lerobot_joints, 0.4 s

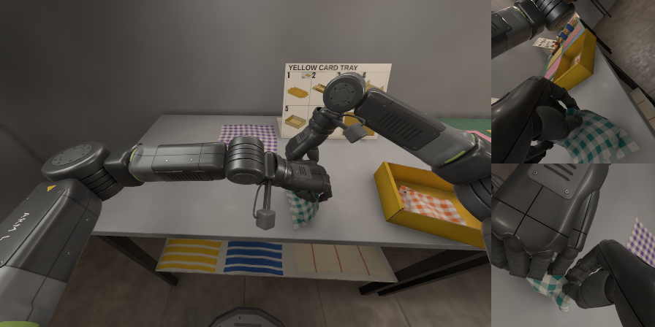R joints 99 38 -73 94 99 -94 -33, 494 -156 926, 0 -36 -93, 0 93 -36, 0, tips 17 40 124, 21 54 127, 6 50 127, -12 47 122, -27 48 110. L joints 96 20 -84 112 71 -40 8, 408 -153 923, 20 -34 -92, 0 94 -35, 0, tips 18 -48 123, 21 -63 125, 2 -52 128, -13 -51 122, -28 -53 109. Torso joints 183. Base. Head 2 34. Camera 165 2 1269, 72 3 -69, 4 -100 -1
{"right_j1.pos": 99.0, "right_j2.pos": 38.0, "right_j3.pos": -72.7, "right_j4.pos": 93.7, "right_j5.pos": 99.4, "right_j6.pos": -93.7, "right_j7.pos": -32.5, "right_grip.pos": 0, "right_thumb_x.pos": 17.2, "right_thumb_y.pos": 40.4, "right_thumb_z.pos": 124.2, "right_index_x.pos": 21.3, "right_index_y.pos": 53.7, "right_index_z.pos": 126.6, "right_middle_x.pos": 5.8, "right_middle_y.pos": 49.9, "right_middle_z.pos": 126.8, "right_ring_x.pos": -12.1, "right_ring_y.pos": 46.9, "right_ring_z.pos": 121.9, "right_little_x.pos": -27.3, "right_little_y.pos": 48.4, "right_little_z.pos": 109.6, "left_j1.pos": 96.3, "left_j2.pos": 19.5, "left_j3.pos": -83.9, "left_j4.pos": 111.9, "left_j5.pos": 71.0, "left_j6.pos": -39.6, "left_j7.pos": 8.3, "left_grip.pos": 0, "left_thumb_x.pos": 18.0, "left_thumb_y.pos": -48.1, "left_thumb_z.pos": 123.1, "left_index_x.pos": 20.5, "left_index_y.pos": -63.0, "left_index_z.pos": 124.6, "left_middle_x.pos": 1.7, "left_middle_y.pos": -52.5, "left_middle_z.pos": 127.6, "left_ring_x.pos": -12.8, "left_ring_y.pos": -50.8, "left_ring_z.pos": 122.0, "left_little_x.pos": -27.6, "left_little_y.pos": -53.1, "left_little_z.pos": 109.4, "t1.pos": 182.9, "forward.pos": 0.0, "left.pos": 0.0, "turn_left.pos": 0.0, "pan.pos": 2.1, "tilt.pos": 34.1}

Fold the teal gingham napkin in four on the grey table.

{"right_j1.pos": 99.3, "right_j2.pos": 37.1, "right_j3.pos": -76.0, "right_j4.pos": 92.3, "right_j5.pos": 95.1, "right_j6.pos": -96.9, "right_j7.pos": -34.2, "right_grip.pos": 0, "right_thumb_x.pos": 19.9, "right_thumb_y.pos": 75.6, "right_thumb_z.pos": 104.6, "right_index_x.pos": 19.0, "right_index_y.pos": 29.2, "right_index_z.pos": 115.3, "right_middle_x.pos": 4.7, "right_middle_y.pos": 37.0, "right_middle_z.pos": 119.0, "right_ring_x.pos": -12.1, "right_ring_y.pos": 47.3, "right_ring_z.pos": 121.9, "right_little_x.pos": -27.2, "right_little_y.pos": 48.4, "right_little_z.pos": 109.6, "left_j1.pos": 88.9, "left_j2.pos": 18.6, "left_j3.pos": -83.5, "left_j4.pos": 109.9, "left_j5.pos": 62.5, "left_j6.pos": -32.5, "left_j7.pos": 9.7, "left_grip.pos": 0, "left_thumb_x.pos": 20.5, "left_thumb_y.pos": -79.8, "left_thumb_z.pos": 104.2, "left_index_x.pos": 19.9, "left_index_y.pos": -46.0, "left_index_z.pos": 118.9, "left_middle_x.pos": 4.7, "left_middle_y.pos": -36.4, "left_middle_z.pos": 119.1, "left_ring_x.pos": -12.8, "left_ring_y.pos": -50.6, "left_ring_z.pos": 121.8, "left_little_x.pos": -27.5, "left_little_y.pos": -53.1, "left_little_z.pos": 109.4, "t1.pos": 183.0, "forward.pos": 0.0, "left.pos": 0.0, "turn_left.pos": 0.0, "pan.pos": 1.9, "tilt.pos": 34.1}
